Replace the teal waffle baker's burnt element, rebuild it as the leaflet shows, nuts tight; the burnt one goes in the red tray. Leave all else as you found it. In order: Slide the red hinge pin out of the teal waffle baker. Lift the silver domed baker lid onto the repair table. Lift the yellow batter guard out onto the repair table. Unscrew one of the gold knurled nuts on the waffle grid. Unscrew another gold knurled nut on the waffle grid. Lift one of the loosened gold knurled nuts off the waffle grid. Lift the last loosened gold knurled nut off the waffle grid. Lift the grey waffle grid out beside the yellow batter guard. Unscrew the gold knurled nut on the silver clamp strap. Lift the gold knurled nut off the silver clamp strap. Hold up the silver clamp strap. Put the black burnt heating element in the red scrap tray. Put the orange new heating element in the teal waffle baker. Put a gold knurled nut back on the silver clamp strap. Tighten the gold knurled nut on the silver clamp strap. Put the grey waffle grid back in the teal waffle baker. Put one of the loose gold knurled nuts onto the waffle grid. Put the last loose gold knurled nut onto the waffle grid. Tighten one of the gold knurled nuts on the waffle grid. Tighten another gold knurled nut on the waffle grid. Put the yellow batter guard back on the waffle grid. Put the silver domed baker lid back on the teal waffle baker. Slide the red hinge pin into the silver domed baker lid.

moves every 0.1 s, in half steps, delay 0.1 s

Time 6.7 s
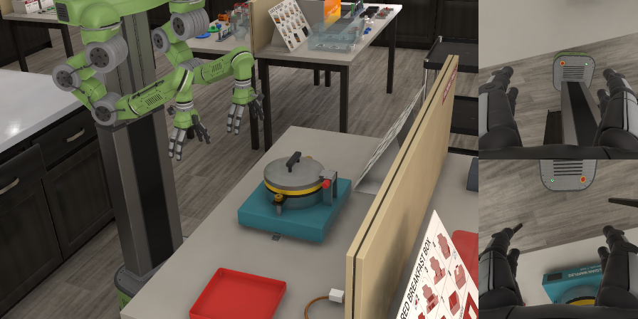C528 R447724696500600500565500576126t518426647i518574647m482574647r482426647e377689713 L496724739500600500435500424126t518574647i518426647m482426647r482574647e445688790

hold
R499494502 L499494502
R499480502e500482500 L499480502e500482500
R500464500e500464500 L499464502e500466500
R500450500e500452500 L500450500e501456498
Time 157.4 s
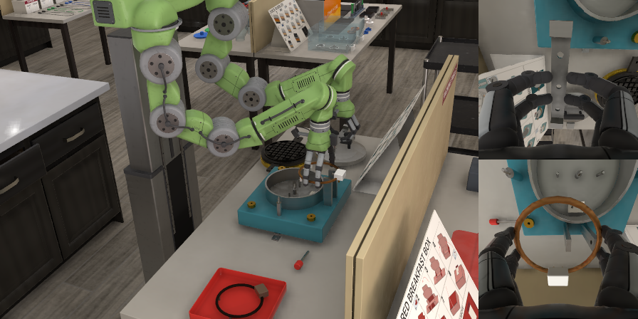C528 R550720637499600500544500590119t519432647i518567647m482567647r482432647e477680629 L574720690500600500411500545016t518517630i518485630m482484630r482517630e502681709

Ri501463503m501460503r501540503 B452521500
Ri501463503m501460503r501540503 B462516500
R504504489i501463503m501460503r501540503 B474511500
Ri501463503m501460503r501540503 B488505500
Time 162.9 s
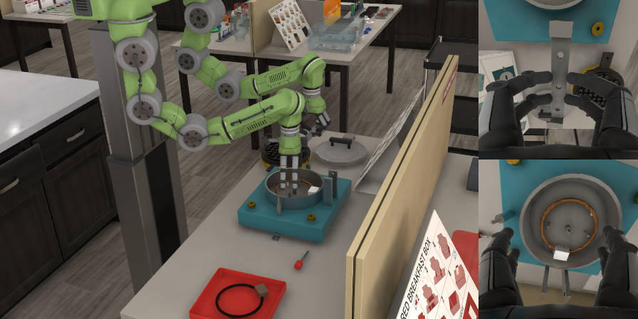C528 R531730649500600500512500599126t519426647i518574647m482573647r482427647e456686646 L553722700500600500411500545017t518518629i518485630m482484630r482517630e484682727

R455480415498394501500 L453520396
R455480415498392501500 L453520396
R454482416498394501500 L455520397
R454480418498394501500 L456522399
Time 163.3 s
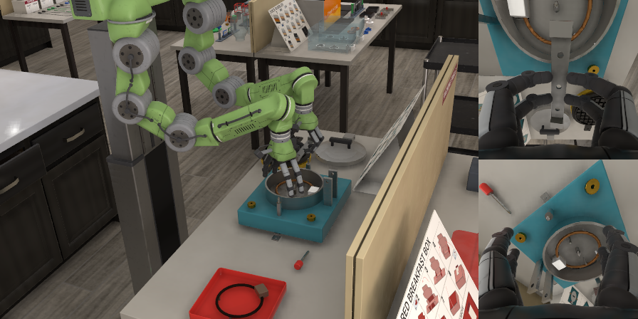C528 R523726631501600501442500581126t519426647i518574647m482574647r482426647e448682641 L544727678500600501410499544017t518518629i518485630m482484630r482517630e484685721

R456480417498394501500 L459526409
R457482419498396501500 L464530424497498499500
R462484429498408501500 L477538449
R469486442498424501500 L487546475
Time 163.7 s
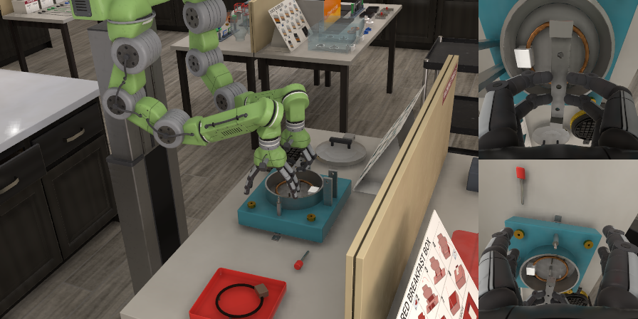C528 R514722614500600501402500518126t519426647i518574647m482574647r482426647e442677638 L536733659500600501410500543017t518518629i518485630m482484630r482517630e485688714

R479488462498448501500 L496544493
R485492479498468501500 L498532501
R494496492498484501500 L499516503
hold
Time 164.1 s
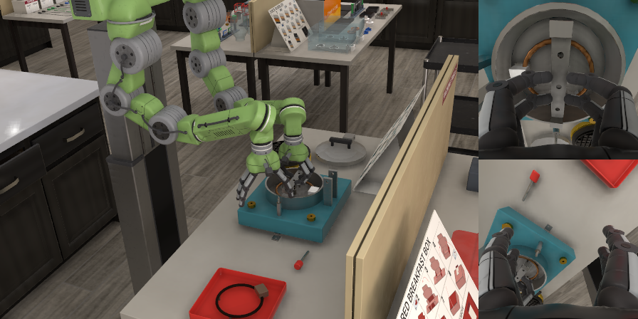C528 R509720604500600501403500477126t519426647i518574647m482574647r482426647e441673637 L535741655500600501410500543017t518518629i518485630m482484630r482517630e485691713

Lt500498500
L499498503
hold
hold
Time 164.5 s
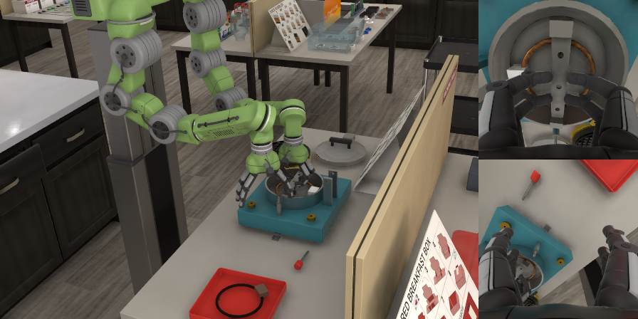C528 R509720604500600500403500475126t519426647i518574647m482574647r482426647e441673636 L535742655500600500410500543017t518518629i518485630m482484630r482517630e485691713

R497498504 L499500503
R498498505
hold
R499498503 L499498503
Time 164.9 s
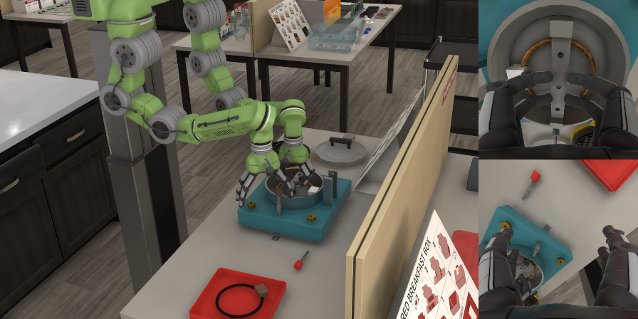C528 R509720604500600500403500475126t519426647i518574647m482574647r482426647e441673637 L535743656500600500410500543017t518518630i518485630m482484630r482517630e485691713

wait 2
L499500503
L499504503
L499510503501500502500
L500514500
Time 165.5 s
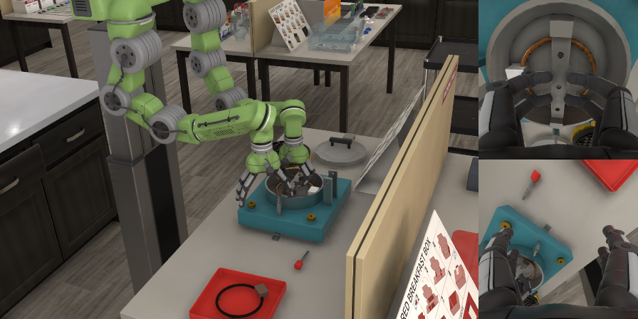C528 R509720604500600500403500475126t519426647i518574647m482574647r482426647e441673637 L535743656500600500410500543017t518518630i518485630m482484630r482517630e484691714

L498516501
L499518503
L499518503m500508495
L499516503
